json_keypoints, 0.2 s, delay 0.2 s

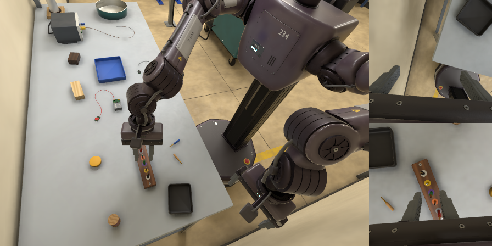R 659 88 75, 13 24 -96, 88 -47 0, 32. L 493 359 141, 0 0 -100, 0 -100 0, 110. Camera 750 334 637, -40 -43 -81, -84 53 13
{"right": {"points": [643.9, 58.9, 190.3, 635.9, 100.5, 75.0, 682.0, 75.9, 74.7]}, "left": {"points": [493.1, 359.6, 261.4, 493.0, 294.4, 141.6, 492.9, 424.4, 141.3]}}

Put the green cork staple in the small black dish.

{"right": {"points": [643.1, 60.0, 156.1, 636.3, 101.2, 40.6, 682.4, 76.6, 40.9]}, "left": {"points": [493.0, 359.1, 261.5, 492.9, 294.0, 141.6, 492.8, 424.0, 141.4]}}
